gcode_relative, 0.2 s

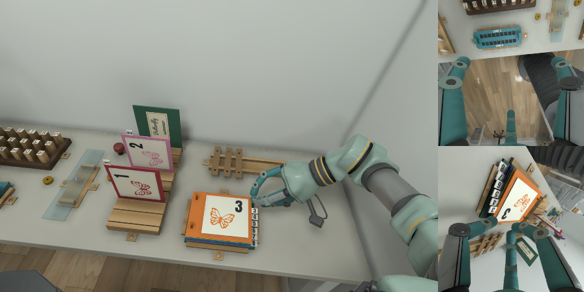R 285 -537 93, 29 64 -71, 29 65 71, 20, tips 0 -35 146, 8 5 146, -8 5 147. L 483 165 328, 0 0 -100, 0 -100 0, 142, tips 0 82 147, 71 -41 147, -71 -41 147. Base. Camera 13 -316 595, 65 -26 -71, -32 -94 5

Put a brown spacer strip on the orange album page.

T1 G91 G1 X31.0 Y-3.6 Z-4.4 A-7.4 B3.2 C-0.1 S20.2
